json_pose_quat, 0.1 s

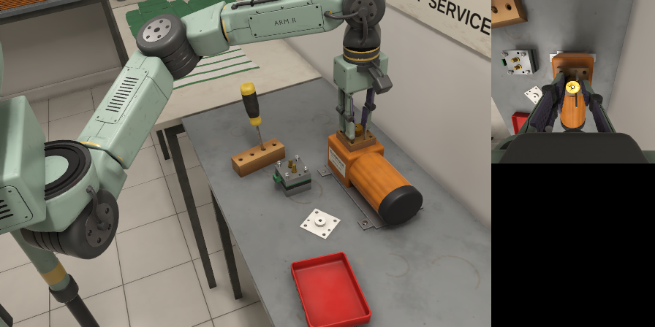R 778 71 135, 0 0 -100, 100 -1 0, 30. Base. Camera 375 -552 665, 19 74 -64, 93 -34 -11
{"arm": {"position": [0.778, 0.071, 0.135], "rotation": [0.000, -0.710, -0.704, -0.002], "gripper": 0.030}, "base": [0.000, 0.000, 0.000]}

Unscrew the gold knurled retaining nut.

{"arm": {"position": [0.778, 0.070, 0.135], "rotation": [0.000, -0.843, -0.538, -0.002]}}
